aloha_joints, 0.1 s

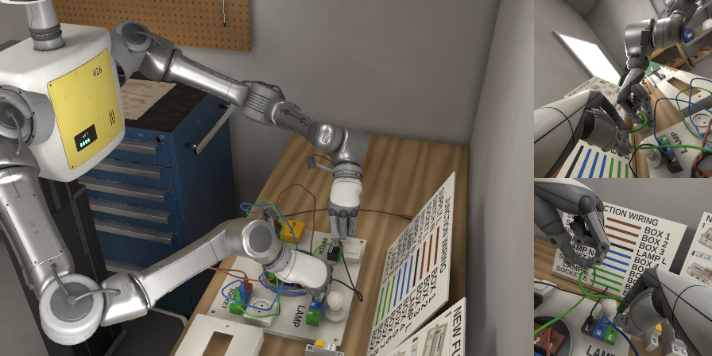R joints 44 39 -57 101 30 -58 76, 700 -87 115, 1 35 -94, 100 1 1, 0, tips 17 38 134, 18 59 136, 7 49 68, -11 47 60. L joints 54 30 -42 82 89 -54 -37, 720 -2 177, 7 -33 -94, -20 92 -34, 0, tips 19 -46 123, 20 -58 124, 7 -49 67, -11 -47 60. Torso joints 801. Base. Camera 912 -895 966, -30 77 -56, 94 35 -3
[0.943, 0.523, -0.738, 1.431, 1.554, -0.948, -0.648, 0.00, 0.019, -0.046, 0.123, 0.020, -0.058, 0.124, 0.007, -0.049, 0.067, -0.011, -0.047, 0.060, 0.776, 0.684, -0.992, 1.762, 0.523, -1.017, 1.319, 0.00, 0.017, 0.038, 0.134, 0.018, 0.059, 0.136, 0.007, 0.049, 0.068, -0.011, 0.047, 0.060, 0.801, 0.000, 0.000, 0.000]

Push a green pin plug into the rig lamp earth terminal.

[0.918, 0.505, -0.745, 1.403, 1.544, -0.928, -0.687, 0.00, 0.021, -0.062, 0.116, 0.022, -0.044, 0.116, 0.007, -0.049, 0.067, -0.011, -0.047, 0.060, 0.730, 0.642, -0.996, 1.728, 0.416, -1.021, 1.377, 0.00, 0.021, 0.075, 0.115, 0.026, 0.021, 0.114, 0.007, 0.049, 0.067, -0.011, 0.046, 0.060, 0.801, 0.000, 0.000, 0.000]
